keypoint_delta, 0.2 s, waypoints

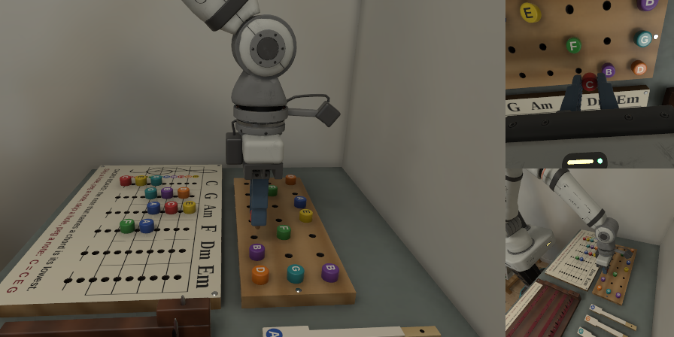R 12 251 467, 0 100 0, 7 0 -100, 21. Camera 305, 1 37 93, 100 -2 0

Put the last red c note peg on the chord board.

R449499514501500491499501509
